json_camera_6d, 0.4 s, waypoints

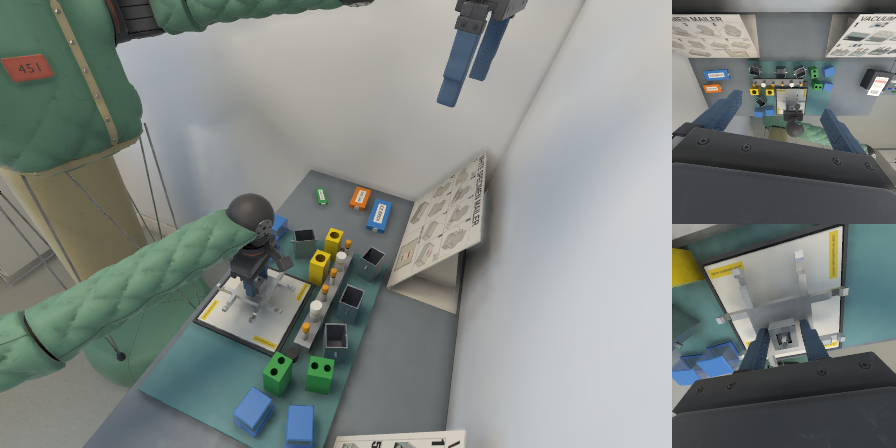R -183 137 769, -11 72 68, -35 61 -71, 44. L 157 -174 402, -11 73 68, -56 52 -65, 110. Base. Camera 740, 11 -72 -68
{"right": {"position": [-0.183, 0.137, 0.769], "rotation": [0.929, 0.317, -0.190, -0.353, 0.612, -0.707], "gripper": 0.044}, "left": {"position": [0.157, -0.174, 0.402], "rotation": [0.822, 0.450, -0.349, -0.559, 0.521, -0.645], "gripper": 0.110}, "base": [0.000, 0.000, 0.000]}

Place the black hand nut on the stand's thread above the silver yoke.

{"right": {"position": [-0.176, 0.115, 0.742], "rotation": [0.914, 0.342, -0.217, -0.390, 0.598, -0.700], "gripper": 0.044}, "left": {"position": [0.157, -0.174, 0.402], "rotation": [0.822, 0.450, -0.348, -0.559, 0.521, -0.645], "gripper": 0.110}, "base": [0.000, 0.000, 0.000]}
